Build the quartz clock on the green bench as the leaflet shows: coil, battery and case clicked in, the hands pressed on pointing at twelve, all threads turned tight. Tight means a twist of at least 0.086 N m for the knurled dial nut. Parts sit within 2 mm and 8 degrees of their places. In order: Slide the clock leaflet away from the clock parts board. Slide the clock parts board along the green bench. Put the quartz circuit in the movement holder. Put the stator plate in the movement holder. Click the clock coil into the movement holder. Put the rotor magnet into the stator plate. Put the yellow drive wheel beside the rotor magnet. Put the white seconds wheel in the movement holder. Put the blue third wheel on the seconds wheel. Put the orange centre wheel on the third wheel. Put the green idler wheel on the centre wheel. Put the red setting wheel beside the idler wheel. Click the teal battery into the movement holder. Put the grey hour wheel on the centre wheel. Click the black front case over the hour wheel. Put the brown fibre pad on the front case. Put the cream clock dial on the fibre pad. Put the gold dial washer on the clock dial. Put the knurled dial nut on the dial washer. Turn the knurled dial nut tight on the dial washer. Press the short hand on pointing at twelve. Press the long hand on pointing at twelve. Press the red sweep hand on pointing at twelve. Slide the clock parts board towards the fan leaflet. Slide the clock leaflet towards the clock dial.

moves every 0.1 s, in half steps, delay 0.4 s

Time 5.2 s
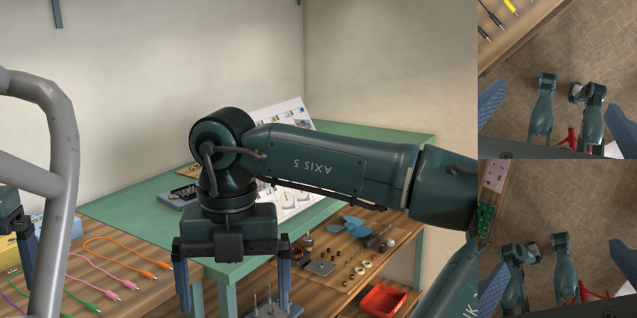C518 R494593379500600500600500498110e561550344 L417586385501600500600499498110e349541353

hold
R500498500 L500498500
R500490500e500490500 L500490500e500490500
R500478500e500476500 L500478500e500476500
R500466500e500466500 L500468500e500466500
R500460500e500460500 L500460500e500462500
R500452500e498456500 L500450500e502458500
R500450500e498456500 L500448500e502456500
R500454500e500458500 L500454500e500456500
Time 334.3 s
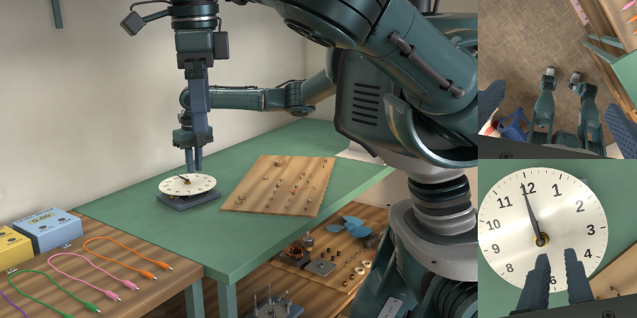C518 R462621585495600500583504555018e539571582 L485544423500600501497499600110e522500358

R561500507497608497500
R570500504497604497500
R578500504499580499500
R585500502499554499500e583494510
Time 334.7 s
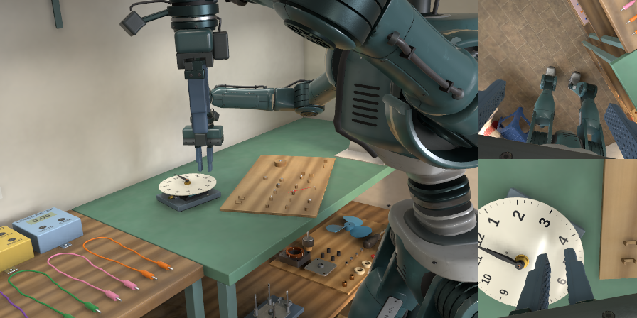C518 R471621587497600500597503477018e546572584 L485544423500600501497499600110e522500358

R596502501499528499500e590512496
R603502500e600526483
R610502498
R616502495
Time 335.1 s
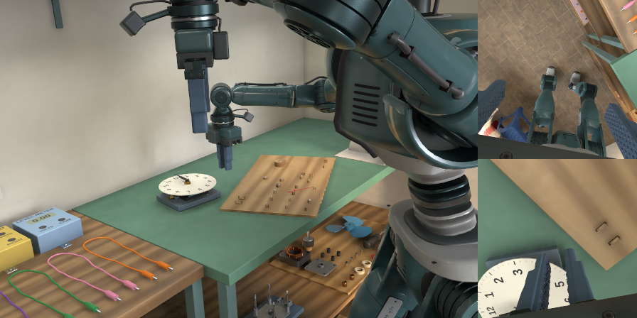C518 R487621588499600500562501421018e560571588 L485544423500600501497499600110e522500358

R616510492
R610520489
R594538489e588508445
R573554488e565514446
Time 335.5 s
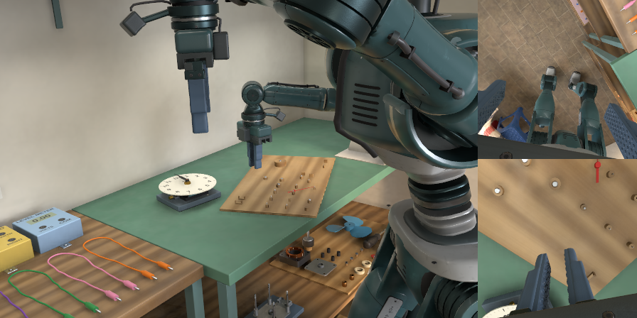C518 R510621588498600499555500417018e582575585 L485544423500600501497499600110e522500358

R541554491e534520460
R515544495
R503524500
hold
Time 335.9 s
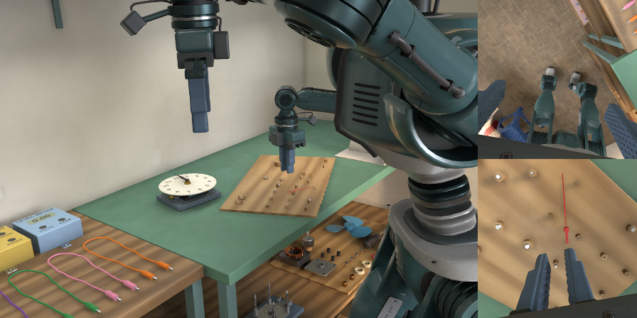C518 R532626586499600500555500417018e604579573 L485544423500600501497499600110e522500358

hold
hold
R497516500
R496530499
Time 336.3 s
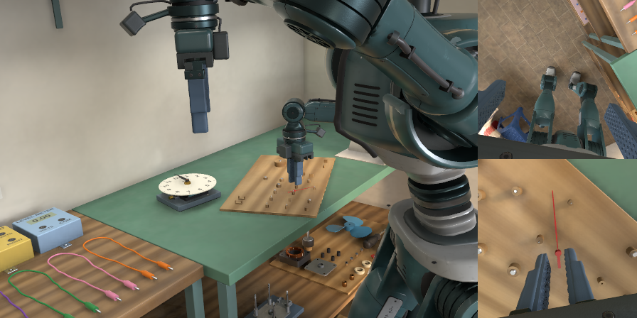C518 R535634585499600499555500417018e608582567 L485544423500600501497499600110e522500358

R499530499
R500522500
R500514500
hold
R501502499
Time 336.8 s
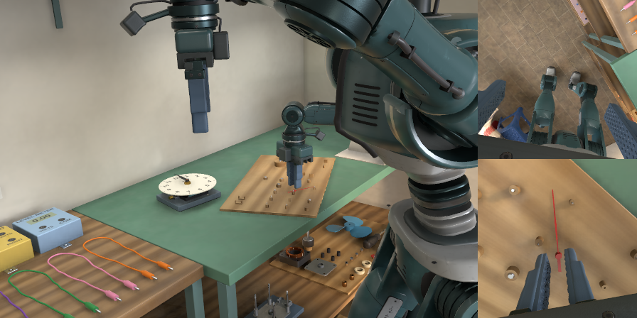C518 R535637585499600499555500417018e608583567 L485544423500600501497499600110e522500358

R501502499500502500483
hold
R500502500500500500500
hold
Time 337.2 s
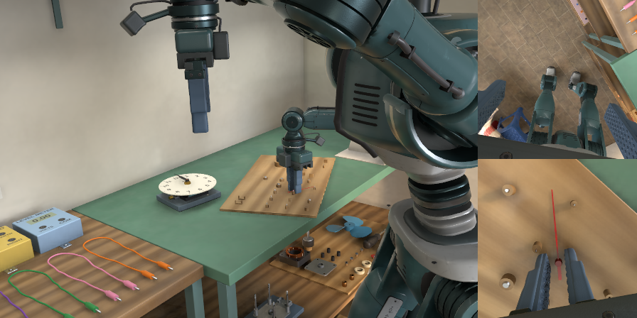C518 R535640585499600500555500417018e608584566 L485544423500600501497499600110e522500358

hold
hold
R500486500
R499468501
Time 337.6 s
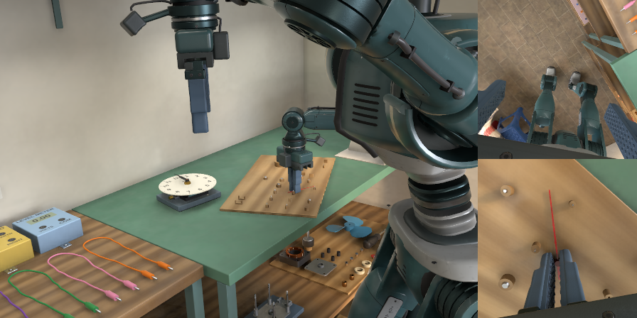C518 R535640585499600500555500416008e608584566 L485544423500600501497499600110e522500358

R499446501
R494432500e495482520
R479418500
R456416501
R421440501e422478562
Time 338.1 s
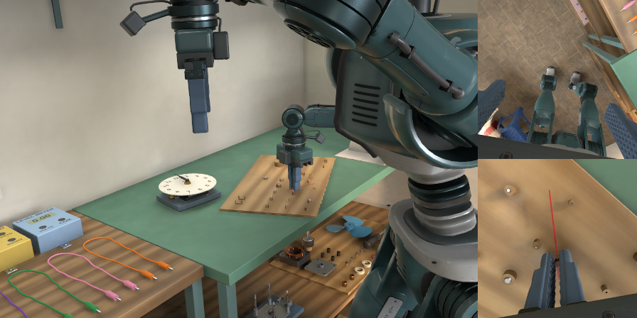C518 R535637585499600500555500416007e608583566 L485544423500600501497499600110e522500358

R391472501e400466571
R378492500e388464563
R378498500e386462550
R391500501e400458539
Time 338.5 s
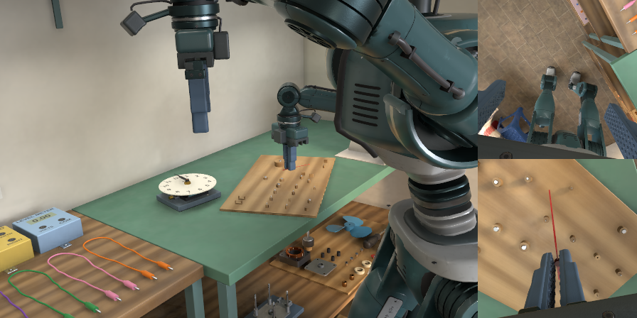C518 R530620585499600500555500417007e603580572 L486544423500600501497499600110e522500358

R404500499e412462525
R411500500500492503500e418474512
R411500503502470504500e419490499
R409502501505450507500e421520482
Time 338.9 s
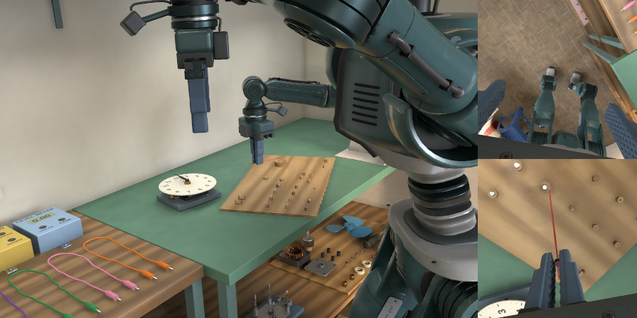C518 R509617585500600499555499417007e579572586 L485544423500600501497499600110e522500358

R408502500506436505500
R405504497509426505500
R409506498512420505500
R426514498511418502500
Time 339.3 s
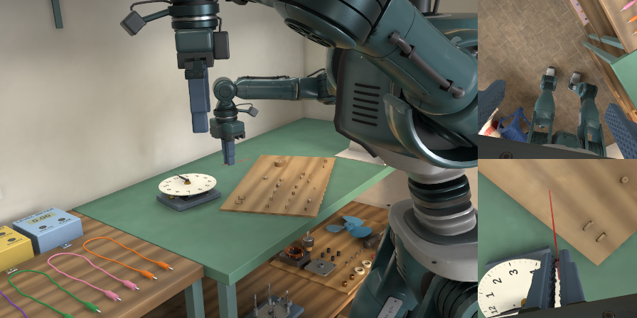C518 R485616585500600500563500422007e560566590 L485544423500600501497499600110e522500358

R443518500513418501500
R457522499513420501500
R472522498514420499500
R486520501515420498500
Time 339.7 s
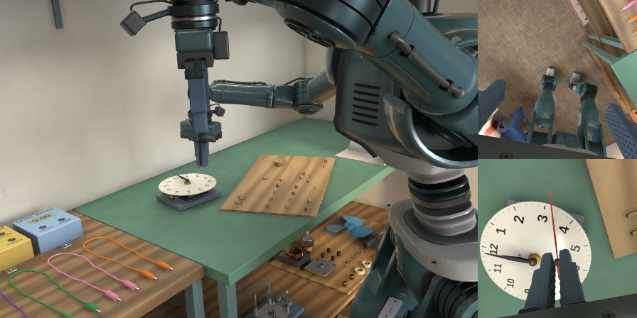C518 R466617585495600505593506464007e543570584 L485544423500600501497499600110e522500358

R493514502515422498500
R496512502515422495500
R497510500513440495500
R499508499507472498500
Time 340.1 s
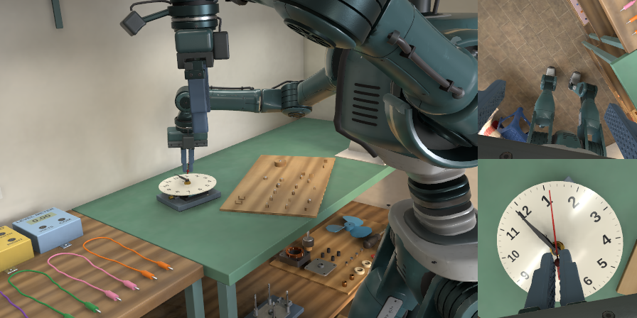C518 R457621585491599509598507517007e537571580 L485544423500600501497499600110e522500358

R500506500
R500506500
hold
hold
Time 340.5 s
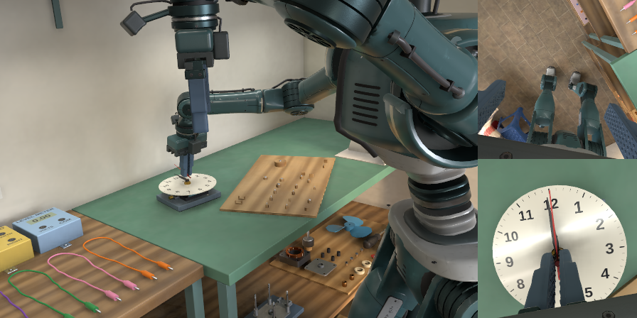C518 R455624586486598515573500569007e538570582 L485544423500600501497499600110e522500358

hold
R501502499
R501502499499502501500
R500502500
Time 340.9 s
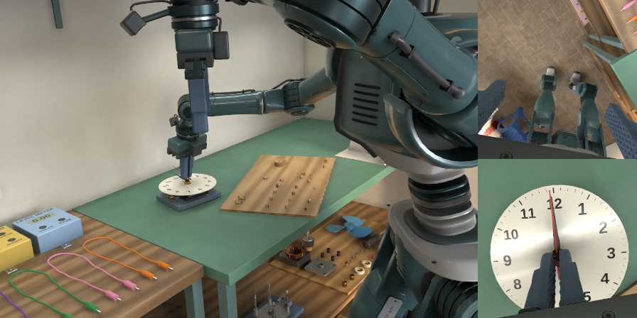C518 R455625585485598516568499573007e538570582 L485544423500600501497499600110e522500358

R500502500
R500502500
R500502500
R500502500
R499500501
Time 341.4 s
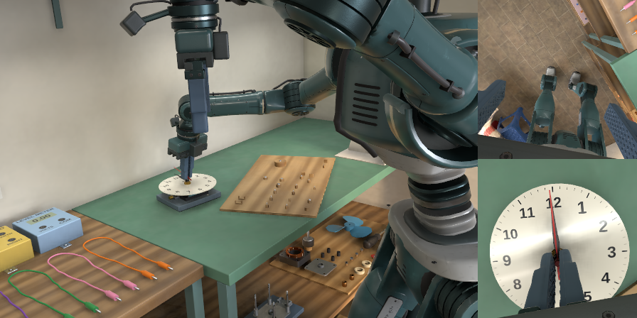C518 R455625585485598515569499572007e539570582 L485544423500600501497499600110e522500358

R499500501
hold
R499500501497500497500
R499500501494500495500
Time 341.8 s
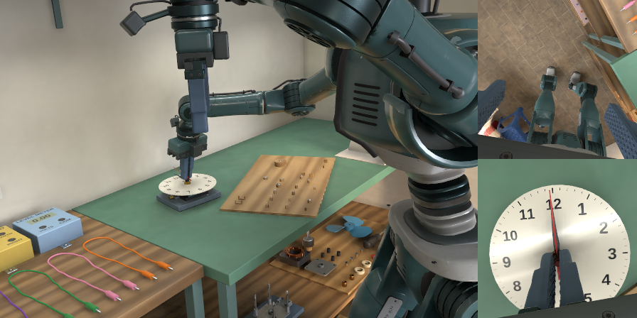C518 R455626586485598515569499572007e539570582 L485544423500600501497499600110e522500358

R499500501491500492500
R500500500487500491500
R500502500484500488500
R500502500482500484500
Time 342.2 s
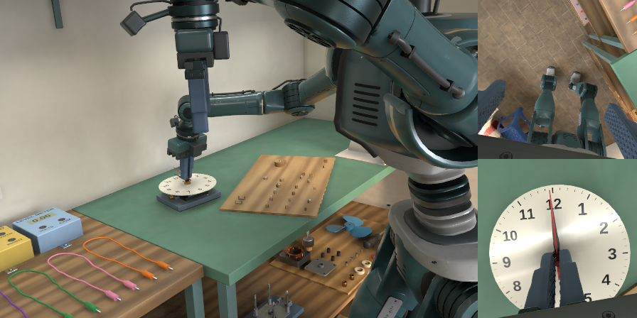C518 R455626586485598515569499573007e538570581 L485544423500600501497499600110e522500358

R501502499488500489500
hold
hold
hold
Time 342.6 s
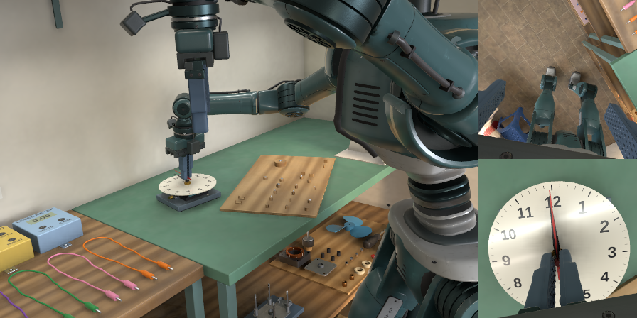C518 R455626586493600504569501573007e534570579 L485544423500600501497499600110e522500358

R500502500
R500504500
R500504500
R500506500
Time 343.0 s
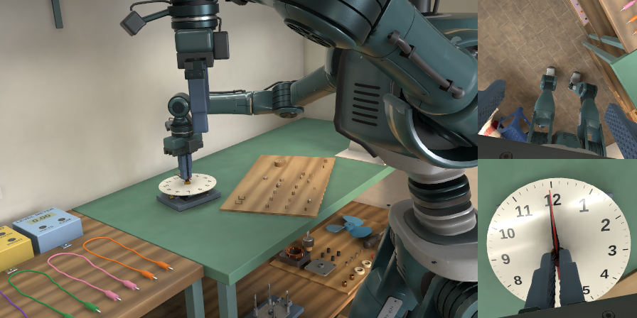C518 R455626586498600499569502573007e531570578 L485544423500600501497499600110e522500358

R500508500
R500512500
R500514500
R500516500
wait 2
R500512500
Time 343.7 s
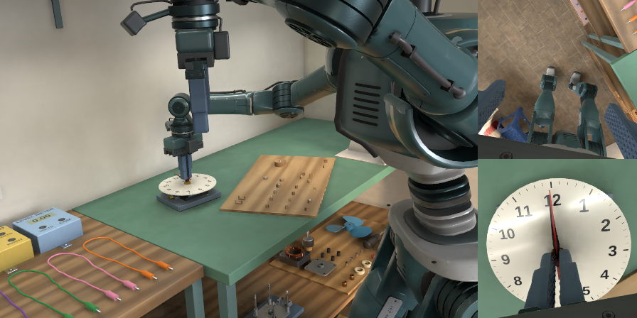C518 R455626586498600499569502572007e531570577 L486544423500600501497499600110e522500358

R500508500
R500504500
hold
R500502500
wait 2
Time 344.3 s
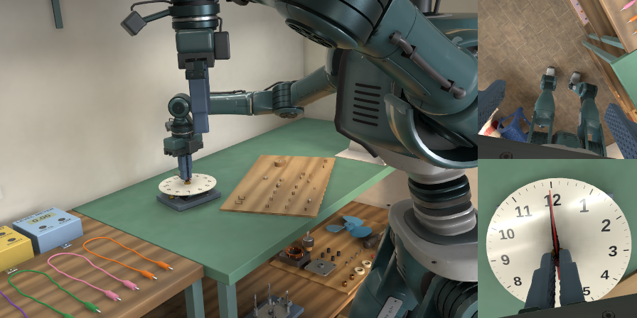C518 R455627586498600499569502572007e531570577 L486544423500600501497499600110e522500358

hold
R500500500
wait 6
R500500500500500500510
R500500500500500500506
hold
hold
hold
hold
hold
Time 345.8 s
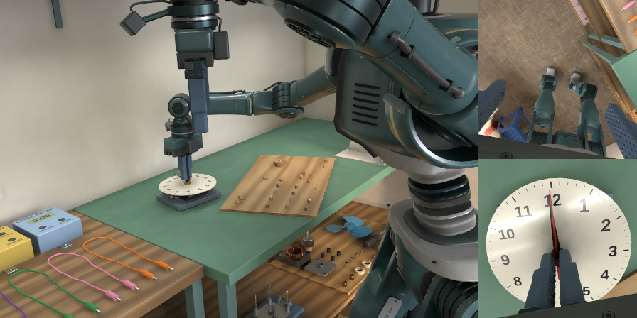C518 R455627586498600499569502573007e531570577 L485544423500600501497499600110e522500358

hold
R500486500500500500540
R500470500500502500540
R501454499499508499540
R505444494499510499537
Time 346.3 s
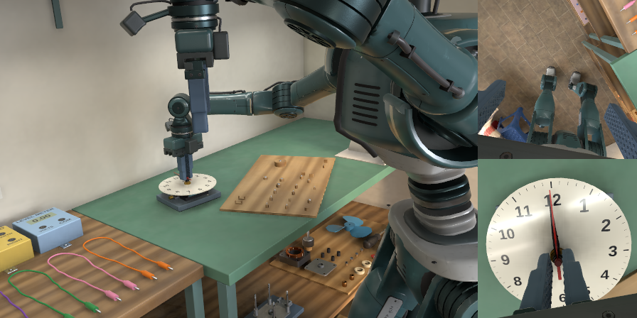C518 R455627586498600499569502573013e531570577 L485544423500600501497499600110e522500358

R511446488500512500500
R518456481501512499500e515484516
R520476478500508497500
R518492481499506499500
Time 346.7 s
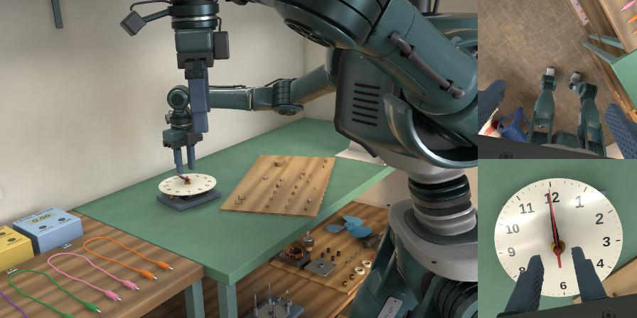C518 R455619585499600499571502570037e531569578 L485544423500600501497499600110e522500358

R512502487
hold
hold
hold
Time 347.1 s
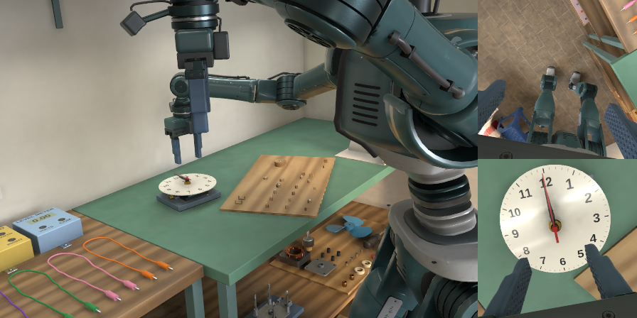C518 R459611581499600499576501565061e534566581 L485544423500600501497499600110e522500358

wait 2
R500500503501498501500
R502498507506494503500
R505498515510490504500e513480515
R509498519512484505500e524466524
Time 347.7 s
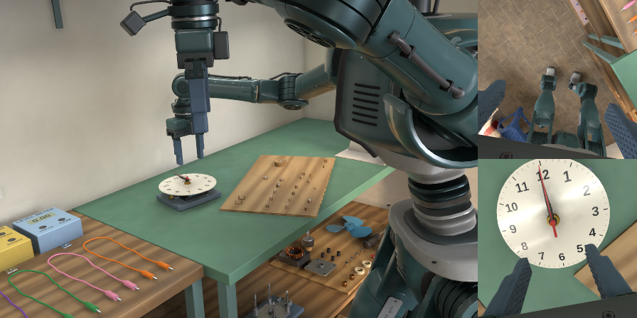C518 R460611580499600499577501564061e535566582 L485544423500600501497499600110e522500358

R517500526515478508500e532460530
R528506528516472506500e542458531
R542514528517468502500e550448532
R558522526516466501500e558440531
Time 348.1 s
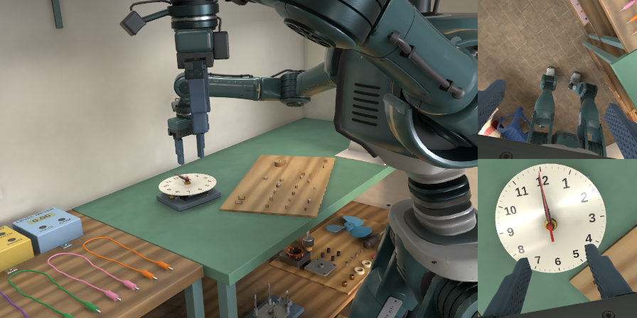C518 R461611582497600504573499568061e537564584 L485544423500600501497499600110e522500358

R576528523511466497500e568430529
R596534520505468494500
R614536515500472492500
R629538507495476487500e574428511
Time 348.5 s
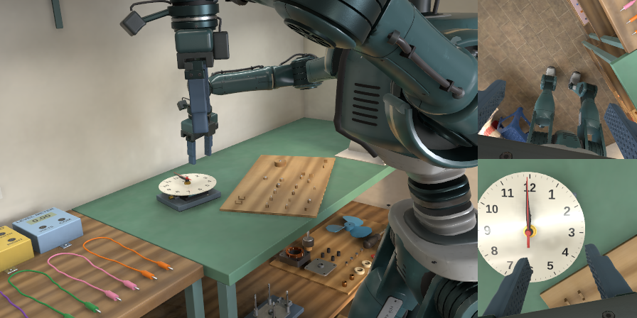C518 R466613587492599514559494580061e545554590 L485544423500600501497499600110e522500358

R636534499491482489500e572432501
R637528490487488491500e571436494
R631522481485494492500e565442489
R616514476485498492500e556452486
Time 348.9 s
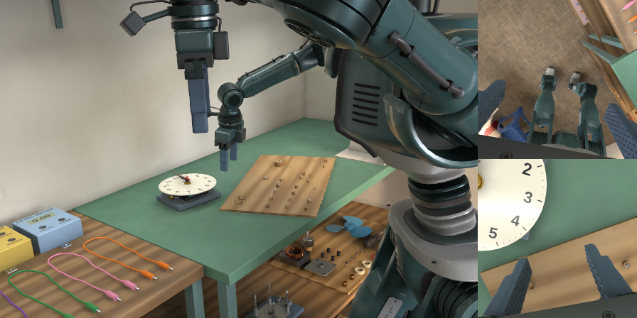C518 R487620592491598517538487592061e561539595 L485544423500600501497499600110e522500358

R594508474487500494500e548460487
R573504477489502498500
R553502481491502498500
R531500490
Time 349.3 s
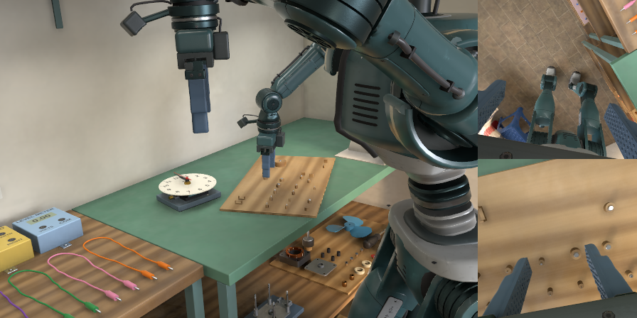C518 R519627589497600507527494596061e576525594 L485544423500600501497499600110e522500358

hold
hold
R500500500
hold
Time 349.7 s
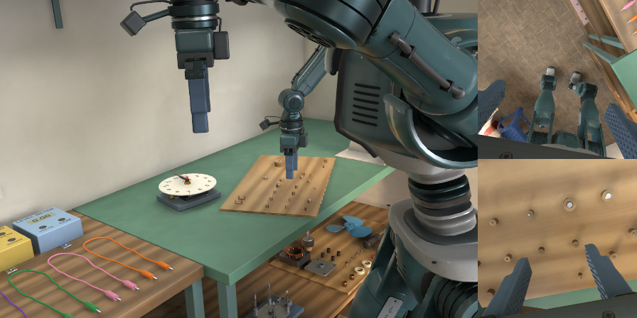C518 R534627585499600500528500596061e584517591 L485544423500600501497499600110e522500358

R500504500499500501511
R500518500
R501532499
R501538499500502500500
R501534499
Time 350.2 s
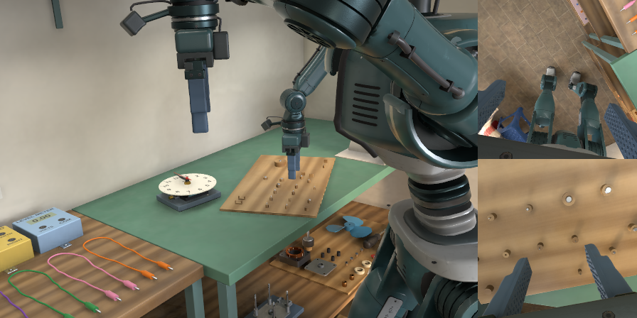C518 R534627584500600500528500596061e585516591 L485544423500600501497499600110e522500358

R501528501
R501524501
R500520500
R500516500
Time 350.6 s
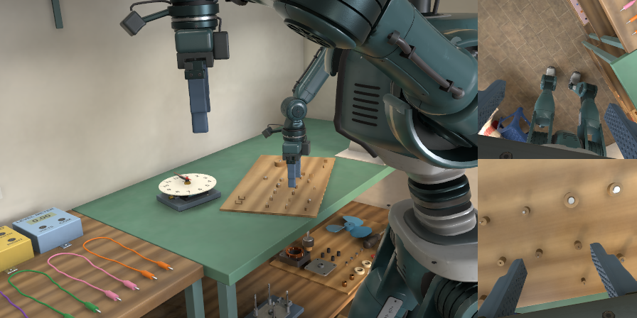C518 R534634584499600499529501596072e582519592 L485544423500600501497499600110e522500358

R500510500
R500506500
hold
hold
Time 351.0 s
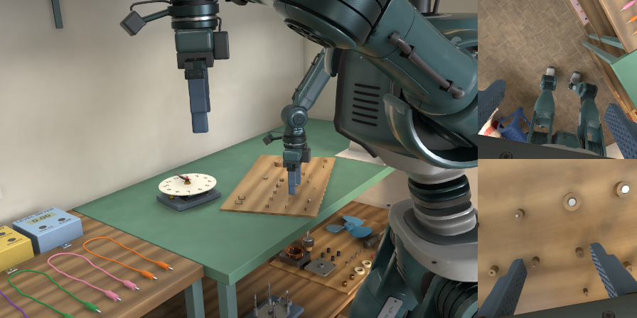C518 R535639584499600499529501596072e579523594 L485544423500600501497499600110e522500358

R500500500500500500460
R500500500500500500460
R500500500500500500460
R500500500500500500460
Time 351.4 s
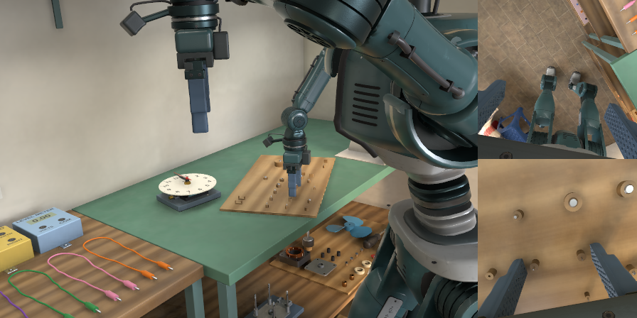C518 R535640584499600499529501596072e578524594 L485544423500600501497499600110e522500358

R500500500500500500490
R500500500500500500490
R500500500500500500490
hold
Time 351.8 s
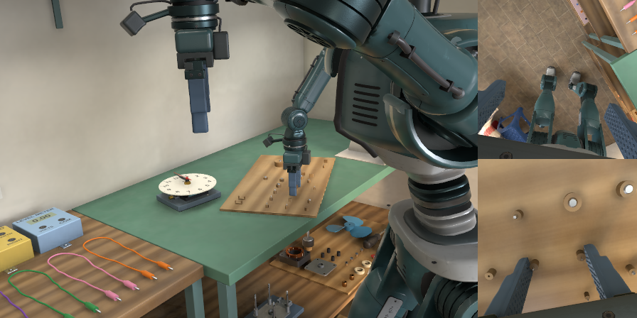C518 R535640584499600499529501596059e578524594 L485544423500600501497499600110e522500358

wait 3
R502500504500498500500
R502502507500496500500
R503502514500494500500
R505502521500492500500
R507502525500490500500
R508500529500488500500
R510500534501488499500
R509500535503488500500
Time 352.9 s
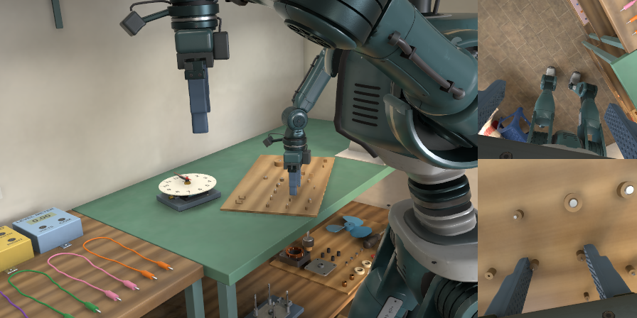C518 R535640585499600499528501596059e578524594 L485544423500600501497499600110e522500358

R510500539503488500500
R512500543503488500500
R512500546503490500500e508504500
R511500548503494500500
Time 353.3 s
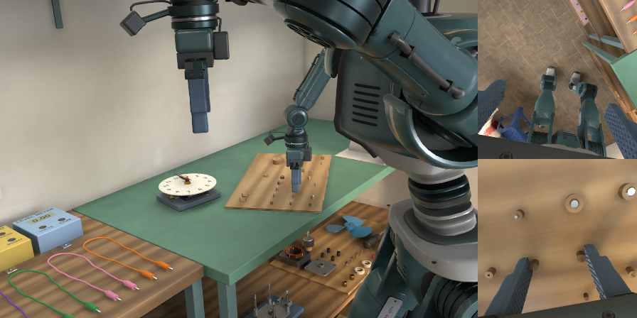C518 R537641592499600498521502598059e578522594 L485544423500600501497499600110e522500358

R509500546
R508500542
R504500537
R503500532503504500500
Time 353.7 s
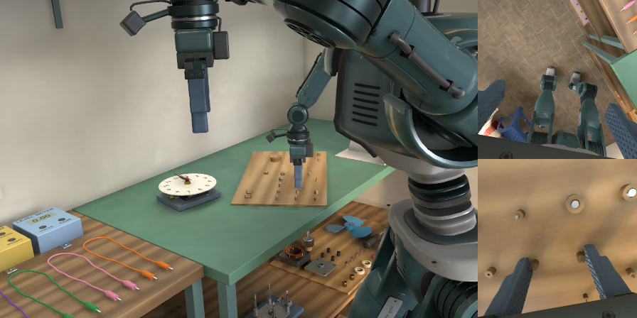C518 R539641600499600498513503599059e580522593 L485544423500600501497499600110e522500358

R500500527503506500500
R498500523504506498500
R499500518504506498500
R499500516503506500500
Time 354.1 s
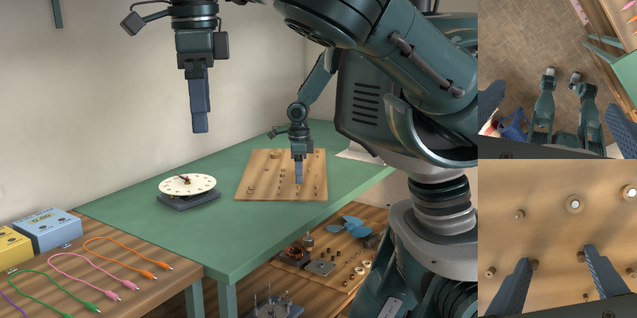C518 R540641608499600497512503599059e580523594 L485544423500600501497499600110e522500358

hold
hold
hold
R499502507
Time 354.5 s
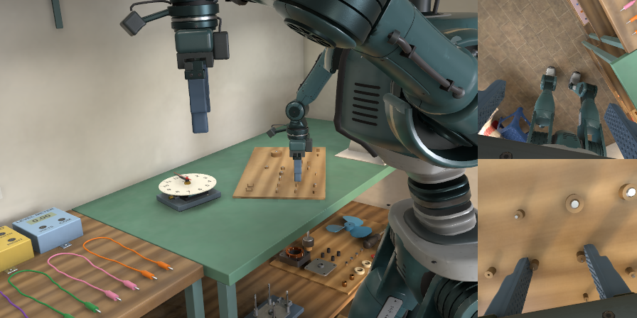C518 R540641612499600498515502599059e580524594 L485544423500600501497499600110e522500358

R498502514
R495502520501504499500
R494502522500506500500
R491502522501508501500
R490502523501512501500
